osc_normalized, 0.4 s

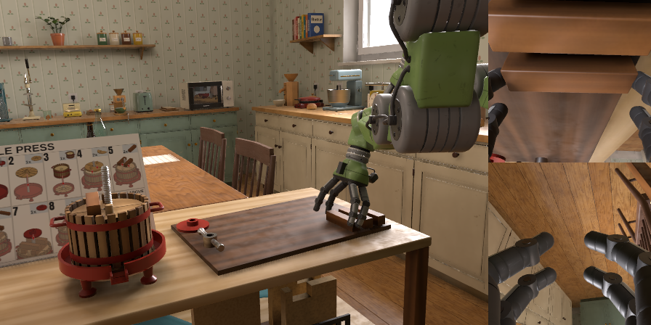R 548 -468 280, 36 -20 -91, 50 86 0, 26, tips 19 -21 146, 18 21 146, -18 21 147, -18 -21 146. L 459 -55 44, 8 38 -92, -98 20 0, 103, tips 18 59 146, 18 -60 145, -18 -68 147, -18 68 146. Base. Camera -209 774 413, 77 -60 -21, -62 -78 -4

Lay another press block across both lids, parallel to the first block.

[0.000, 0.000, 0.000, 0.000, 0.000, 0.000, 0.59, 0.000, 0.000, 0.000, 0.000, 0.000, 0.000, 0.000, 0.000, 0.000, 0.000, 0.000, 0.000, 0.038, 0.119, 0.272, -0.002, 0.006, -0.007, -0.40, 0.000, 0.000, 0.000, 0.000, 0.000, 0.000, 0.000, 0.000, 0.000, 0.000, 0.000, 0.000, 0.000, 0.000, 0.000]
